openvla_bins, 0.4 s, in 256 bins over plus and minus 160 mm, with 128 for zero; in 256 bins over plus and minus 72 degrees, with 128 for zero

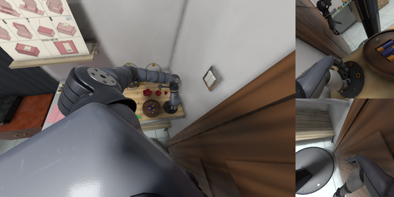R 183 473 570, -34 68 65, 60 -38 71, 96, tips 15 -12 123, 21 106 124, 4 106 125, -13 107 122, -28 104 102. L 183 61 782, 0 49 87, -19 -85 49, 20, tips 15 -29 124, 24 -64 125, 6 -64 125, -10 -40 66, -21 -39 60. Base. Head 51 60. Camera 1536, 0 -50 -87

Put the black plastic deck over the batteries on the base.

128 128 128 128 128 128 255 128 128 128 128 128 128 128 128 128 128 128 128 128 128 128 128 128 128 128 128 128 4 128 123 127 128 131 128 128 131 127 129 128 127 128 128 127 128 128 128 128 128
